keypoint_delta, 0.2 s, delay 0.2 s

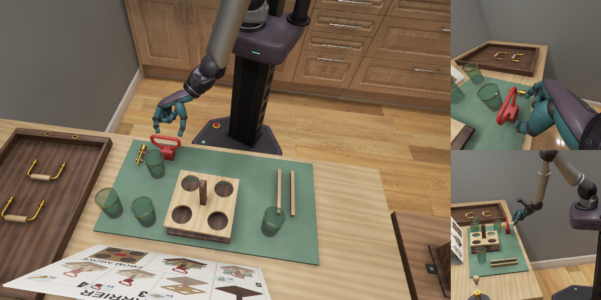R -145 647 566, -9 81 -58, -99 0 16, 36, tips 15 12 124, 15 82 125, 7 43 74, -10 40 66, -21 39 59. Camera 734, 4 79 61, 100 -5 0

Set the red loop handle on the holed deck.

R496543469496500501504499499t500503500i500498500m500500500r500500500l500500500
